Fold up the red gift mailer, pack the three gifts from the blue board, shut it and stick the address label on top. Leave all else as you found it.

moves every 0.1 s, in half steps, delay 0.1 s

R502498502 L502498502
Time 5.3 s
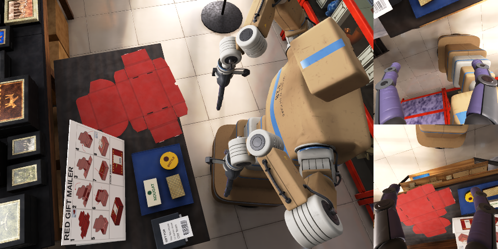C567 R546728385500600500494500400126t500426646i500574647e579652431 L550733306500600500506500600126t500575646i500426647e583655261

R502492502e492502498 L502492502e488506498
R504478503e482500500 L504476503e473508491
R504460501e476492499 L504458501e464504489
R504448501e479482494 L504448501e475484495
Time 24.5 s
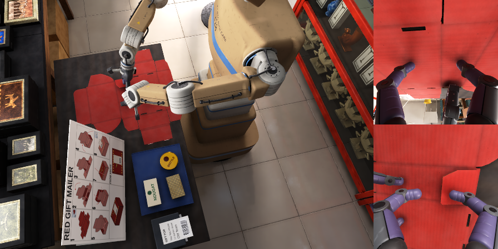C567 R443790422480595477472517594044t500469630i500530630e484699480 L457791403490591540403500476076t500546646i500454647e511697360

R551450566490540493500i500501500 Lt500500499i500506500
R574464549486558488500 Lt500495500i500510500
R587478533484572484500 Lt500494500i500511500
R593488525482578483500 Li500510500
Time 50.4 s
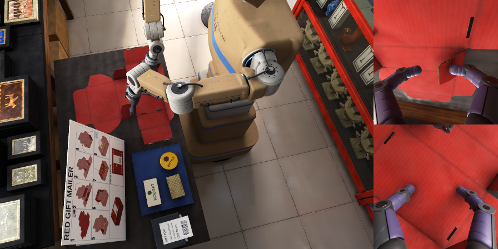C567 R464792425469588464423499563076t500453646i500546646e479696494 L451785397470595509524517404045t500530630i500469631e510700361

L582454462495518502500t500501500e529458418
L592464473493524501500
L596468479493526501500
L596470482491528500500
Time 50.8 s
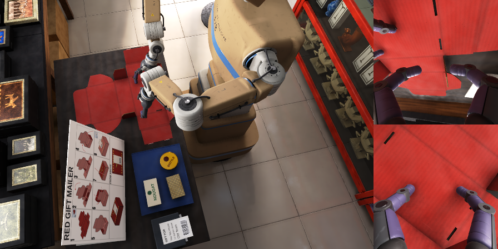C567 R464792425469588464423499563076t500453646i500546646e479696494 L468777390470595510510513401046t500531630i500469631e516692343

L596470482490528501500
L589472482492526502500
L559482488496516500500
Ri500502501
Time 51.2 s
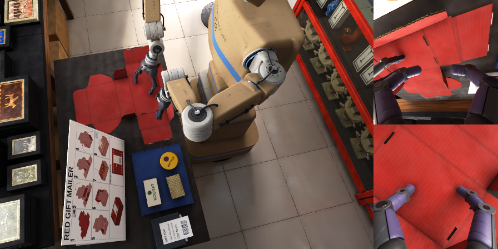C567 R464792425469588464423499563076t500453646i500546646e479696494 L486772386469595510492508401046t500531630i500469631e522688333

L504496500
hold
L502498501
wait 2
L504498502
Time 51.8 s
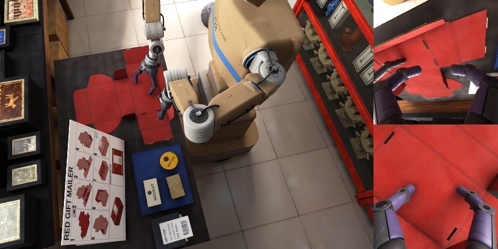C567 R464792425470588464422499563076t500453646i500546646e479696494 L487771386470595510491508401046t500531630i500469631e523687332

hold
hold
hold
L543502521493514501500t500493500i500504499
L586508539486528504500e472480544
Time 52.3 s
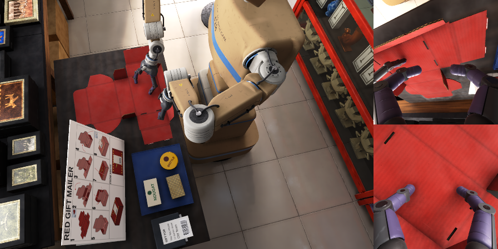C567 R464792425470588464422499563076t500453646i500546646e479696494 L488771386471595510491508401046t500531630i500469631e523687332

L609514547484534505500i500505500e457476570
Rt500499501i500501501 L601524544483528507500t500497500i500505500e447500594
L565558526491500513500t500501500i500502500e452552601
L527590513502476522500t500498499i500506498e468594589
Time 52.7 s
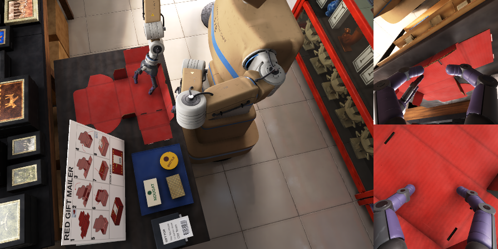C567 R464792425470588463422499563076t500454646i500546646e478696494 L506775394469595506471497404034t500524630i500474631e516685345

L488596498505474521500t500499500i500502500
L460572490501488514500t500497499i500507498
L455536482490514506500t500502501i500500501
L459504480481540501500t500498499i500505498
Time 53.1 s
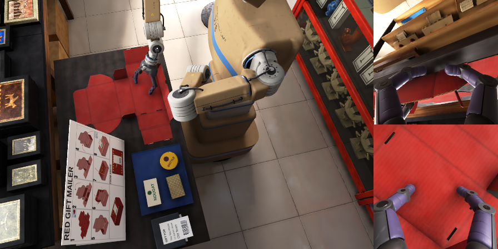C567 R464792425470588463422500563076t500454646i500546646e478696495 L505792395457590502484494401029t500523629i500478630e513703354

L462486486474562497500t500501501i500498501
L463484493468574496500i500498501e507464474
L468486505466580495500e498464495
Rt500499499 L474490515466584495500e493468508
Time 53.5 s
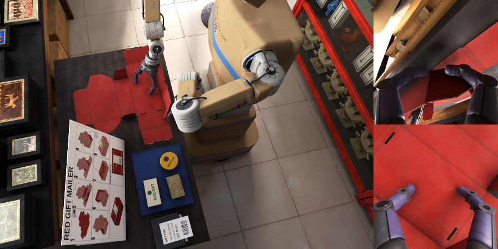C567 R464792425470588463422500563076t500454646i500546646e478696495 L497792392458591503448479417028t500523630i500479630e515699346

L479494525464588499500t500500501
L487498532465584502500
L490498535467576502500
L492500536471568503500
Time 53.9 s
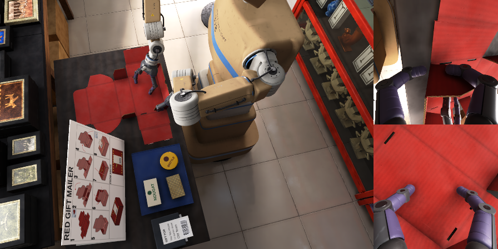C567 R464792425469588464422499563076t500454645i500546646e479696494 L492791396461592504413464467030t500524631i500477631e513694350

Rt500500501 L495500534471570503500
L499500531469576503500e489484546
L504498527467580502500t500500499
Ri500500502 L506494522470572502500
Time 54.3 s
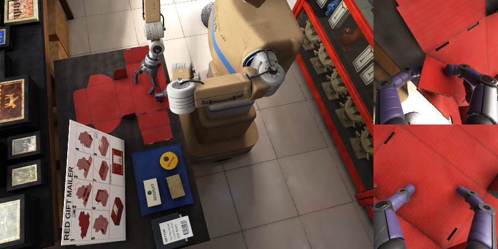C567 R464792425470588463422499563076t500454646i500546646e478696494 L491792403461592504410462522030t500524631i500477631e510692359

L514470512494516499500
L520444504516462495500
L517418502521456491500
L504410500509482487500
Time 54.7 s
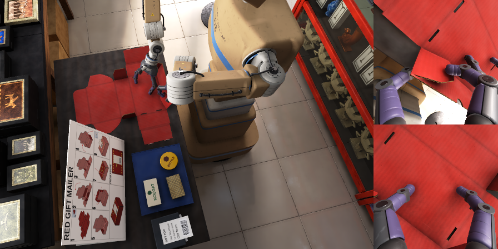C567 R464792425469588463422499563076t500453646i500546647e478696494 L494786406463593504415464538030t500524630i500477631e510687363

L466422486495510497500e518434471
L429446471483532511500e516454475
Ri500501501 L408478455472552521500e512480474
L406500447465564527500
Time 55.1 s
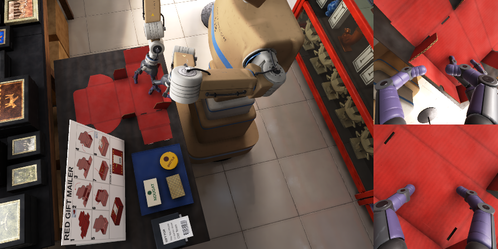C567 R464792425469588464422499563076t500453646i500546647e479696494 L488771403464593504415465541030t500524630i500477631e513674358

L408512443460566528500
L409514442455566528500e502526476
L411514443451564528500e504540468
L416514445452560526500e504554459
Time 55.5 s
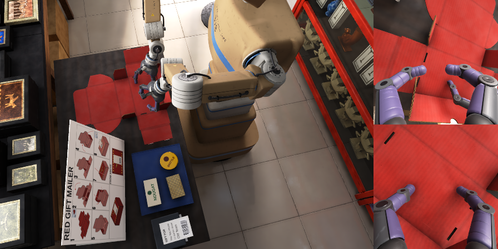C567 R464792425469588464422499563076t500454646i500546647e478696494 L468773392448586499450470581030t500524630i500477631e514676353

Ri500501500 L446508462465538518500e505542471
L479502484
L498498499
Ri500500501
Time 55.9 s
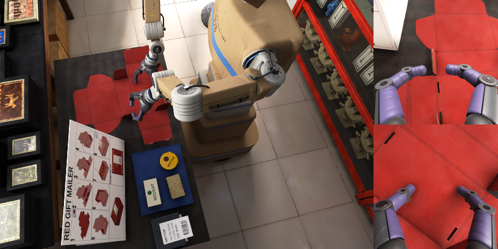C567 R464792425470588463422499563076t500454646i500547646e478696495 L455774384438578496478488597030t500524630i500477631e515683347

L500502500t500495500i500505500
L489522499
L478542499i500505500e495546502
L470552500502500501500t500497500i500505500e496558498
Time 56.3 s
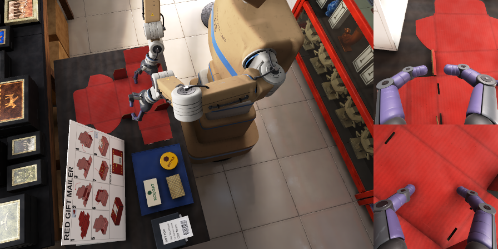C567 R464792425470588463422500563076t500454646i500547646e478697495 L454776384437578496478488597024t500520630i500480631e514685348

L468552496i500505500e498558504
L468552496t500498500i500505500
L471548498t500497500i500505500
Ri500499501 L481530501t500496500i500505500e501536507
